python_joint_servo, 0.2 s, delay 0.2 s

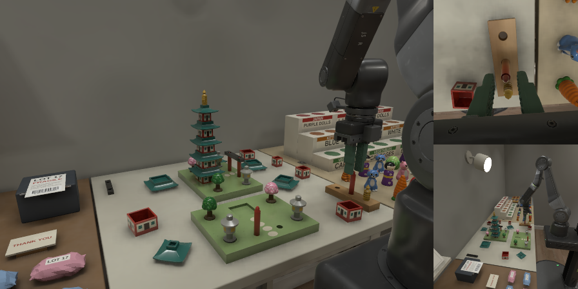R joints 24 34 112 0 34 -24, 364 -205 88, 0 0 -100, 0 -100 0, 27. Torso joints 474. Base. Camera -72 392 333, 86 -43 -26, -45 -89 -2
arm.servo_j([0.411, 0.597, 1.952, -0.006, 0.591, -0.410])
arm.gripper.move(0.027)
torso.move(0.474)
base.move(0.000, 0.000, 0.000)

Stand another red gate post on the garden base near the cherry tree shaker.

arm.servo_j([0.413, 0.664, 1.964, -0.007, 0.513, -0.411])
